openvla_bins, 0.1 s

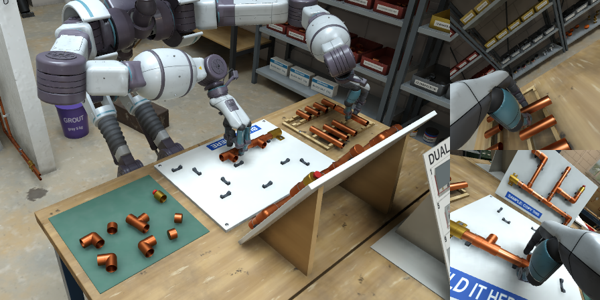R 34 -13 1352, -3 83 56, 60 46 -66, 21, tips 21 29 153, 22 87 155, 9 55 93. L 457 -132 1517, -4 82 57, -75 35 -56, 6, tips 21 -39 153, 24 -75 155, 9 -55 79. Base. Camera 1607, 4 -82 -57

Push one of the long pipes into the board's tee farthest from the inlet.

123 127 114 128 138 134 44 128 128 128 128 128 128 128 128 128 113 129 118 127 137 134 0 128 128 128 128 128 128 128 128 128 128 128 128
